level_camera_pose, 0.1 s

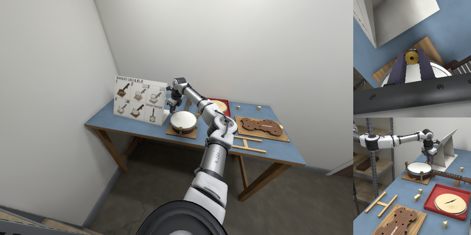R -29 514 665, -20 97 15, 58 0 81, 23. Base. Camera 608, 0 66 75, 100 0 0
R493629416480597515558500581023 B500500500

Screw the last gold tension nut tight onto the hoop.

R492629416490597523591500541000
